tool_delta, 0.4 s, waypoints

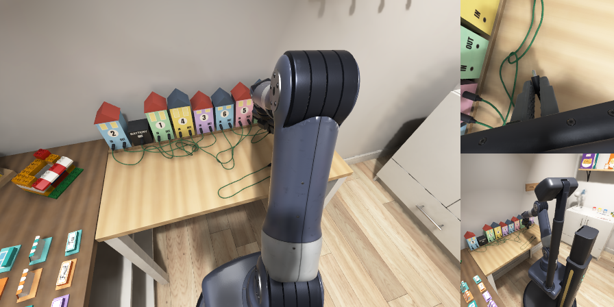R 162 526 605, 28 91 31, 74 0 -67, 11. Base. Head -16 48. Camera 601, 0 74 67, 100 0 0

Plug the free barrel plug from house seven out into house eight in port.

R523453509533500428489 B500500500
